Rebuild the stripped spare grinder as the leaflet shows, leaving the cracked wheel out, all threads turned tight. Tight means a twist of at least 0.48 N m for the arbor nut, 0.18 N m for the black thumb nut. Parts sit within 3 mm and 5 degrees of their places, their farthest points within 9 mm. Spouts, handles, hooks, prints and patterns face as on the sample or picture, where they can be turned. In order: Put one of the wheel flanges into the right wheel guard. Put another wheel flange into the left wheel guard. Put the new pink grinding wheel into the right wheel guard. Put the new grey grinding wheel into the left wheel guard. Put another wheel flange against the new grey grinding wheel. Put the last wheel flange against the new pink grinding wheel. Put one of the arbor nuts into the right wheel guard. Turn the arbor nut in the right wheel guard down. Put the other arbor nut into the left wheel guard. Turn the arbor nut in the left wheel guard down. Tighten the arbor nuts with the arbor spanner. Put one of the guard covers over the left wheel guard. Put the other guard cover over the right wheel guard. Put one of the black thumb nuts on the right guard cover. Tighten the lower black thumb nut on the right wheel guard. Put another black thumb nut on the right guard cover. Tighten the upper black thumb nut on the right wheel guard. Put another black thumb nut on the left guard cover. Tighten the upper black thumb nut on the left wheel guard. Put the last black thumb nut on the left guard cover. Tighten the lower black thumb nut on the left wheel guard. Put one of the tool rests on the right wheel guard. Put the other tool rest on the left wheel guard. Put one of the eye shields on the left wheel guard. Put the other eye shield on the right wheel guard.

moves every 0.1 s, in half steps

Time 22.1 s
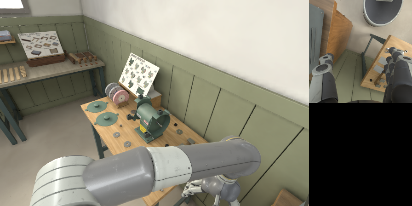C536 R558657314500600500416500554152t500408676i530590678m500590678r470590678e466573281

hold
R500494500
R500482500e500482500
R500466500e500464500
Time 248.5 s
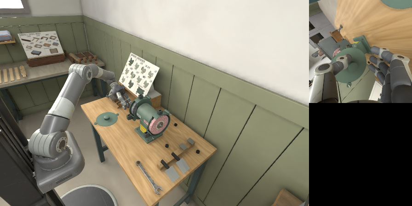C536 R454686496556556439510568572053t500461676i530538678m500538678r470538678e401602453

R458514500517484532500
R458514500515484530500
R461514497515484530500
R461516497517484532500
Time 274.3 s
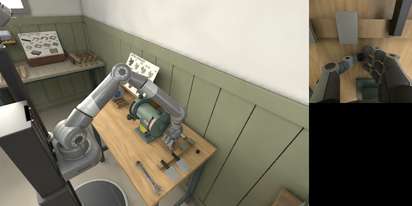C536 R542715430497600503418499443021t500478676i530518678m500522678r470519678e460596444

R519504511492518494500
R516504509493512495500
R509502504498506496500
R503502500
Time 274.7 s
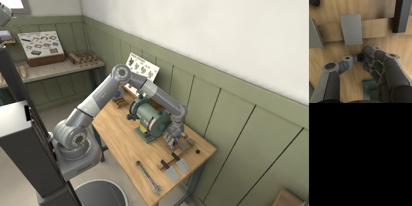C536 R545715431500600500413500450021t500478676i530518678m500522679r470519678e459599448

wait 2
Rt500501500m500498500
Rt500499500m500499500
Rt500498500i500502500m500502500r500502500
Rt500497500i500503500m500503500r500503500
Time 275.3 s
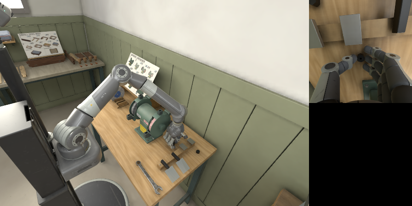C536 R545715431500600500413500450023t500477676i530518678m500523679r470519678e459599448

Rt500496500i500505500m500504500r500505500
Rt500493500i500509500m500507500r500508500
Rm500504499
Rr500505500
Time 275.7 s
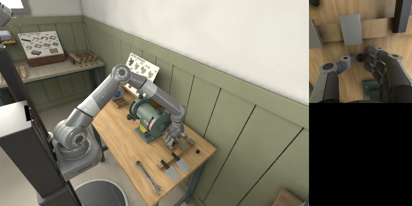C536 R545715431500600500413500450034t500472676i530526678m500529679r470526678e459599448

hold
hold
hold
Rm500499500
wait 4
R500502500500510500500
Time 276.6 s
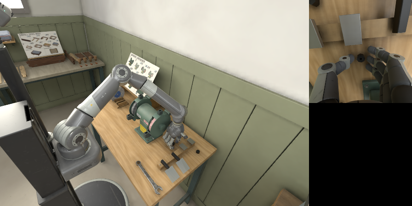C536 R545715431500600500413500450035t500470676i530528678m500528678r470528678e459599448

R497502500500518500500
R496502502500520500500
R496502502500518500500
R500500500500510500500
